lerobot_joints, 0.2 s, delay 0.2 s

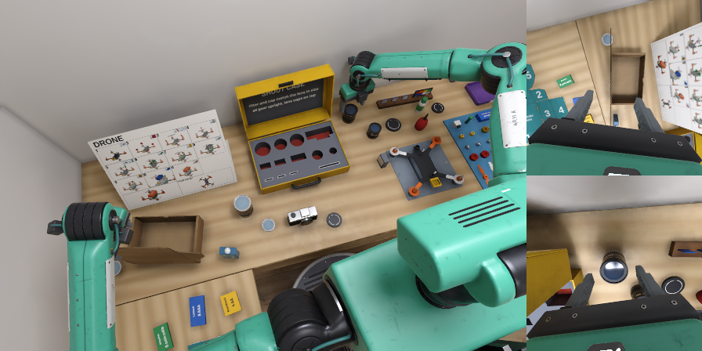R joints 98 32 -122 78 -77 64 -139, 687 -241 85, 0 0 -100, 0 -100 0, 73. L joints 132 96 -107 116 -96 112 -104, 401 583 343, 11 18 -98, 86 -50 0, 72. Torso joints 654. Base. Camera 98 259 1097, 40 -8 -91, -35 -93 -8
{"right_j1.pos": 97.8, "right_j2.pos": 32.0, "right_j3.pos": -122.1, "right_j4.pos": 78.0, "right_j5.pos": -76.9, "right_j6.pos": 64.1, "right_j7.pos": -138.9, "right_grip.pos": 67, "left_j1.pos": 132.4, "left_j2.pos": 96.3, "left_j3.pos": -106.9, "left_j4.pos": 115.7, "left_j5.pos": -95.5, "left_j6.pos": 112.0, "left_j7.pos": -103.6, "left_grip.pos": 65, "t1.pos": 653.5, "forward.pos": 0.0, "left.pos": 0.0, "turn_left.pos": 0.0}

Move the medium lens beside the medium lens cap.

{"right_j1.pos": 95.1, "right_j2.pos": 31.3, "right_j3.pos": -122.4, "right_j4.pos": 76.6, "right_j5.pos": -78.1, "right_j6.pos": 62.1, "right_j7.pos": -138.9, "right_grip.pos": 67, "left_j1.pos": 132.4, "left_j2.pos": 96.3, "left_j3.pos": -106.9, "left_j4.pos": 115.7, "left_j5.pos": -95.5, "left_j6.pos": 112.0, "left_j7.pos": -103.6, "left_grip.pos": 65, "t1.pos": 653.5, "forward.pos": 0.0, "left.pos": 0.0, "turn_left.pos": 0.0}
